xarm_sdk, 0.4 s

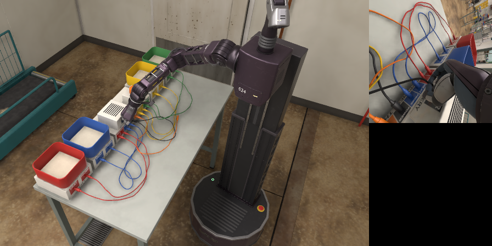R 325 -525 99, -15 -41 -90, 95 21 -25, 0, tips 16 28 89, 16 43 90, 6 37 59, -8 33 52, -17 33 47. Base. Camera 1134 375 1262, -59 -40 -70, -59 81 4
arm.set_servo_cartesian([325.0, -525.4, 99.0, -164.7, 20.9, 107.9])
arm.set_gripper_position(0)
arm.move_thumb(15.8, 28.3, 89.2)
arm.move_index(16.2, 43.3, 90.5)
arm.move_middle(5.6, 36.8, 58.7)
arm.move_ring(-8.2, 33.5, 52.5)
arm.move_little(-17.0, 32.7, 47.4)
base.move(0.0, 0.0, 0.0)

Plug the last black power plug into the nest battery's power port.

arm.set_servo_cartesian([325.4, -534.2, 99.7, -164.9, 21.4, 107.4])
arm.move_thumb(15.7, 40.5, 83.5)
arm.move_index(18.1, 32.1, 84.1)
arm.move_middle(5.6, 36.8, 55.7)
arm.move_ring(-8.2, 33.5, 50.5)
arm.move_little(-17.0, 32.7, 45.4)
base.move(0.0, 0.2, 0.0)
